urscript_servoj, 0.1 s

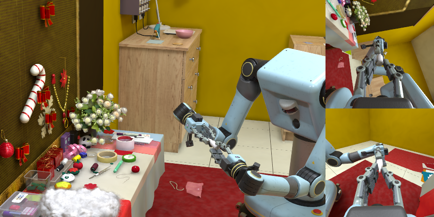R joints 39 10 118 84 -84 -54, 540 -60 210, 18 96 -20, 98 -16 9, 10. L joints 46 -4 90 100 -96 9, 549 -5 206, -17 -97 19, -16 22 96, 19. Torso joints 10. Camera 1718 1274 883, -56 -78 -30, -82 57 4
servoj([0.6764, 0.1787, 2.0596, 1.4601, -1.4722, -0.9454]) # right
rq_move(231) # right
servoj([0.8103, -0.0649, 1.5661, 1.7429, -1.6717, 0.1503]) # left
rq_move(209) # left
set_torso([0.010])

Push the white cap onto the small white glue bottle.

servoj([0.6740, 0.1844, 2.0574, 1.4718, -1.4630, -0.9507]) # right
rq_move(157) # right
servoj([0.8109, -0.0627, 1.5654, 1.7441, -1.6729, 0.1501]) # left
rq_move(255) # left
